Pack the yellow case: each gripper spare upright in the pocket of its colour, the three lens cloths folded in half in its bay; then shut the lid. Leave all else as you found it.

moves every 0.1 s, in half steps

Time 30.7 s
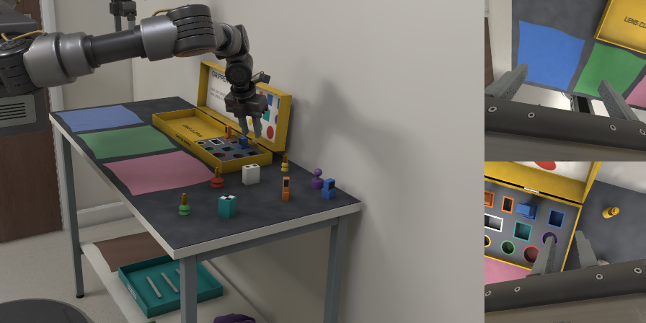C521 R510632646518594529585500447031e471548573 L404586762500600500551500414110e341509754

R531502412500474500500e494498430
R531502412500472500500
R531502412500472500500
R531502412500472500503e495514450
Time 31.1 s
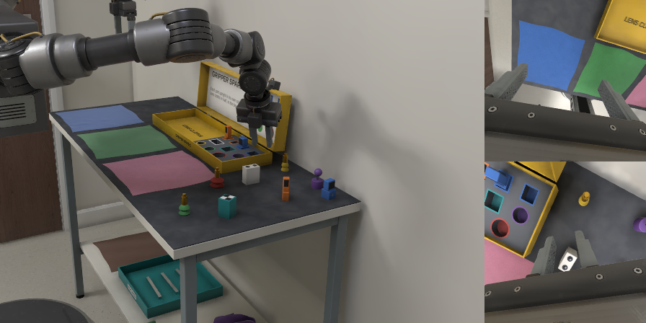C521 R516633630513594532593500462031e470549559 L404586762500600500551500414110e341509754

R531502414500472502500e495514458
R531502412500472502500e494516462
R531500412500472500500e496514472
R530502412498474500500e497510482
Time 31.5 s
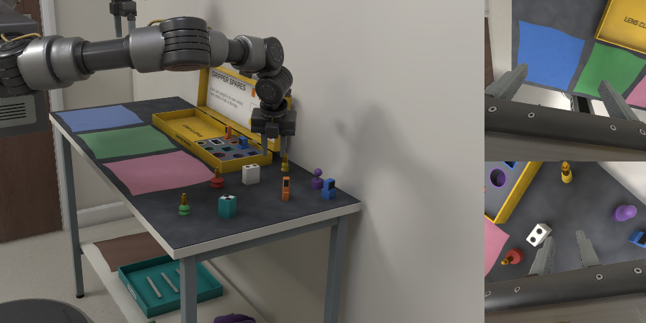C521 R523633610505594534599501484034e469552551 L404586762500600500551500414110e341509754

R529502418498474500500e500510494
R527502426500476500500e502510500
R519502445500482500500e504510506
R512502463498488500500
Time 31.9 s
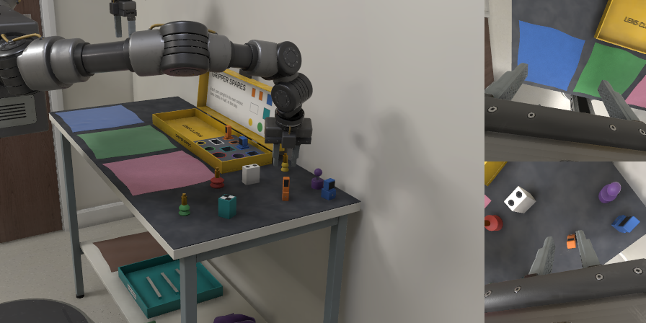C521 R528634595499594534600501500034e469554551 L404586762500600500551500414110e341509754

R507500484
hold
R500498500
hold
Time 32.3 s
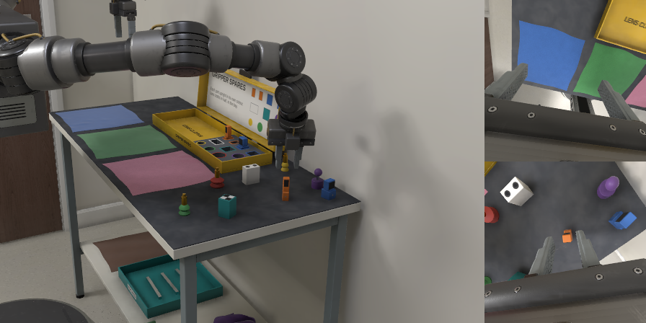C521 R529633592499594534600501503034e470554552 L404586762500600500551500414110e341509754

hold
hold
R500508500502504500500
R500518500502508498500
R500532498500512498500
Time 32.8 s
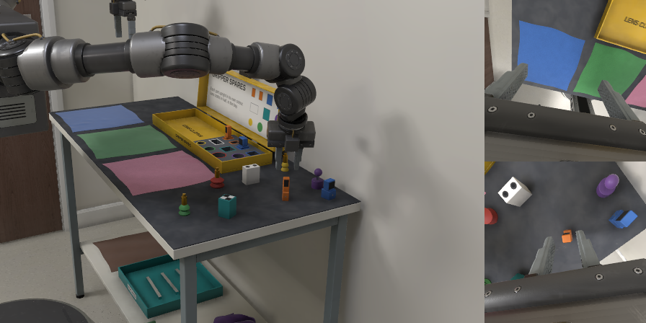C521 R529634592499594534600501501034e469555550 L404586762500600500551500414110e341509754

R500542496500514500500
R500544498502512500500
R500540500
R500530500
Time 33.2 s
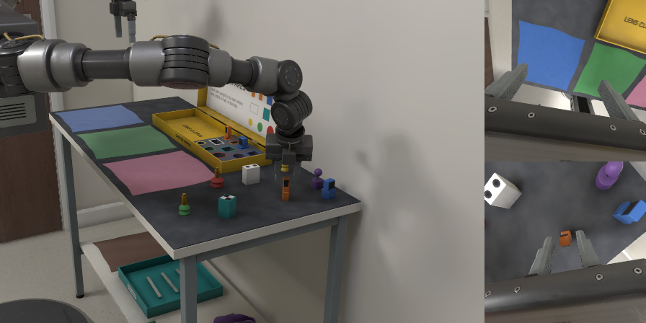C521 R529644592503594535600500492034e469561548 L404586762500600500551500414110e341509754

R500520500
hold
hold
hold
hold
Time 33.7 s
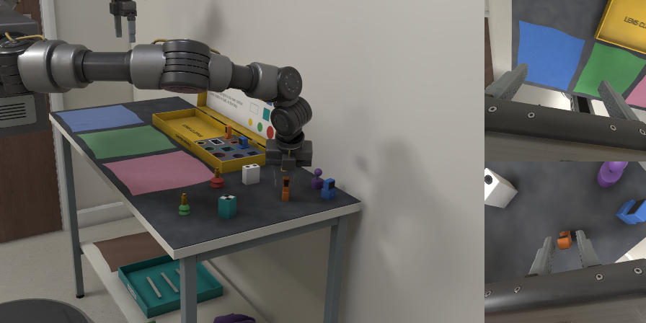C521 R529646592503594535600500492034e470562548 L404586762500600500551500414110e341509754

hold
R498500500500500500495
hold
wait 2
R500500500500500500495
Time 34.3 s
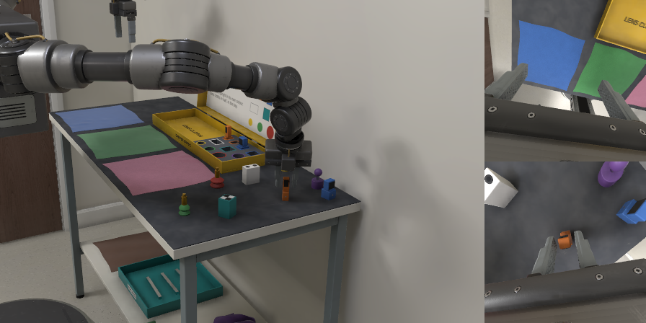C521 R529646592503594535600500492029e469562548 L404586762500600500551500414110e341509754

hold
R500500500500500500495
hold
R500500500500500500495
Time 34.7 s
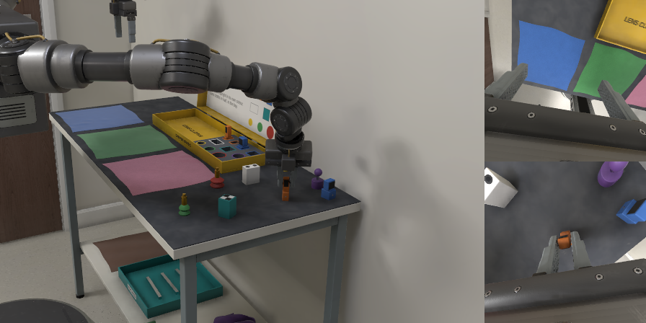C521 R529646592503594535600500492019e469562548 L404586762500600500551500414110e341509754

hold
R500500500500500500495
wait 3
R500490500
R500478500
